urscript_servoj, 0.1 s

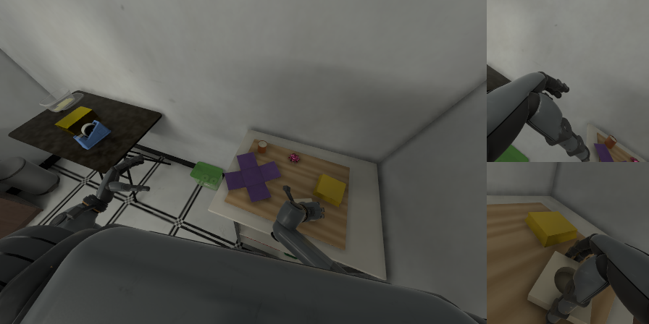R joints -7 30 -53 104 -28 -94 140, 388 -210 889, 29 0 -96, 22 -97 7, 92, tips 17 -14 121, 28 94 125, 6 93 125, -17 94 121. L joints -45 15 27 104 -49 53 141, 324 410 1105, 58 -76 -29, -81 -54 -23, 96, tips 17 13 122, 29 -106 123, 6 -107 125, -18 -107 121. Torso joints 857. Base. Camera 119 13 1599, 54 10 -84, 19 -98 0
servoj([-0.1196, 0.5194, -0.9328, 1.8096, -0.4874, -1.6349, 2.4365]) # right
rq_move(12) # right
set_thumb([0.017, -0.014, 0.121]) # right
set_index([0.028, 0.094, 0.125]) # right
set_middle([0.006, 0.093, 0.125]) # right
set_ring([-0.017, 0.094, 0.121]) # right
servoj([-0.7810, 0.2531, 0.4700, 1.8075, -0.8519, 0.9255, 2.4608]) # left
rq_move(0) # left
set_thumb([0.017, 0.013, 0.122]) # left
set_index([0.029, -0.106, 0.123]) # left
set_middle([0.006, -0.107, 0.125]) # left
set_ring([-0.018, -0.107, 0.121]) # left
set_torso([0.857])
set_base([0.000, 0.000, 0.0000])

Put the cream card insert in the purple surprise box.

servoj([-0.1123, 0.5427, -0.9376, 1.8884, -0.4880, -1.6787, 2.3852]) # right
rq_move(52) # right
set_thumb([0.016, 0.000, 0.126]) # right
set_index([0.028, 0.089, 0.125]) # right
set_middle([0.006, 0.085, 0.124]) # right
set_ring([-0.017, 0.092, 0.121]) # right
set_base([0.000, 0.000, 0.0002])
